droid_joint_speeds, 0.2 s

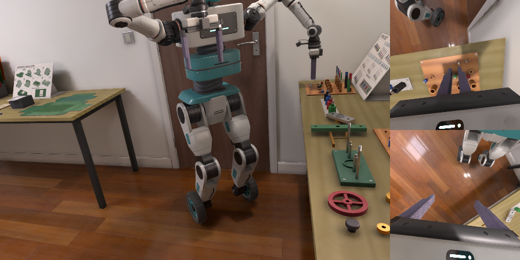R joints 120 50 -98 113 -66 97 -117, 387 -209 1076, 0 0 -100, 0 100 0, 128. L joints 37 121 -89 108 108 -39 26, 143 603 814, 1 0 -100, -74 67 -1, 17. Torso joints 360. Base. Camera 1389 -687 1264, -86 34 -39, 42 90 -13

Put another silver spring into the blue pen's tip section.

[0.00, 0.01, 0.00, 0.01, 0.00, 0.00, 0.00, 0.00, 0.00, -0.17, -0.28, -0.19, 0.01, 0.24, -0.09, 0.86, 0.000, 0.000, 0.000, 0.00]
